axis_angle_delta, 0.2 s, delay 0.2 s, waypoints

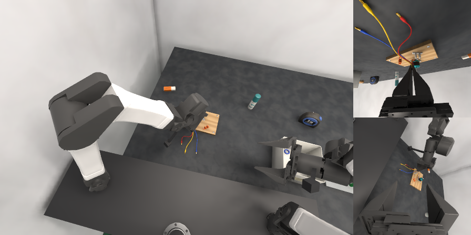R 223 -198 208, 27 83 -49, 80 10 60, 75. L 364 18 63, 59 -33 -74, 50 86 2, 2. Camera 19 15 709, 48 11 -87, 22 -97 0

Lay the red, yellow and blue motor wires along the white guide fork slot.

right position: 0.0 0.0 0.0
left position: 1.3 1.6 0.1; rotation: 0.01 0.00 -1.00 17.9; gripper: 0.0
